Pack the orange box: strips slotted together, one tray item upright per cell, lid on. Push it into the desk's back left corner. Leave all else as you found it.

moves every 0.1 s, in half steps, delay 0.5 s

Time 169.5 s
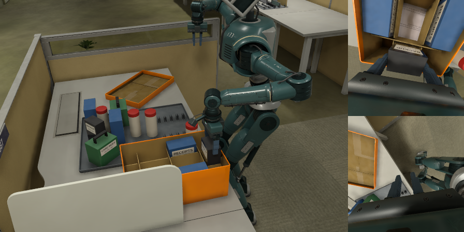C532 R522660695500600500600500495026e562617758 L524699500500600500477500597086e597629496

L500500500502498500500
hold
L500498500500500500500
L500500500500500500511
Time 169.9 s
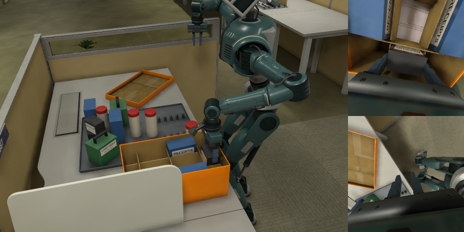C532 R522660695500600500600500495026e562617758 L524707500501600500478500597086e595629495

L500500500500500500500
hold
hold
hold
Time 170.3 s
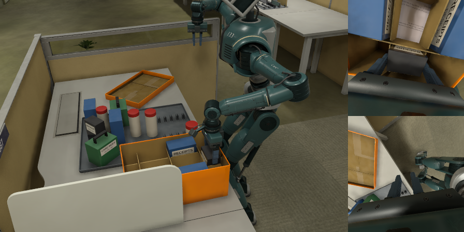C532 R522660695500600500600500495026e562617758 L524708500500600501477499597086e595629495

hold
L502464500
L499428504500502500497e519504507
L492416525500508500500e507506504
L483426552498516500495e486502497
L472454584498526500500e462502487
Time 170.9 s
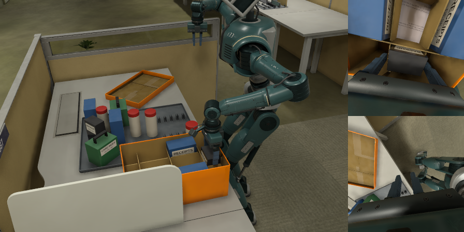C532 R522660695500600500600500495026e561617758 L524708500500600501477499597097e595629495

L464484608500532500495e432504482
L459498618500536500500e412504481
L459500618500536500495e397504483
L460500616500536500500
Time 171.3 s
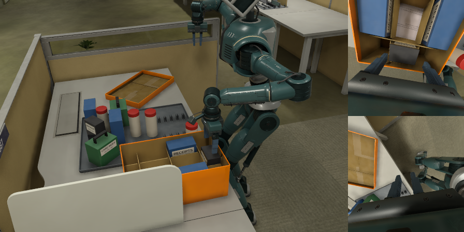C532 R522660695500600500600500495026e562617758 L522692505500600500483500598089e596629495

L461504612500534500495
L470512589500526500500
L482518559500518502500
L491514531500510502500
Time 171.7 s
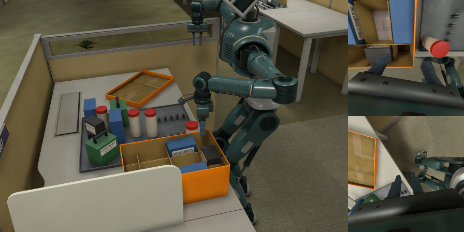C532 R522660695500600500600500495026e561617758 L514690529500600499508501600079e578630492

hold
L498502501
hold
hold
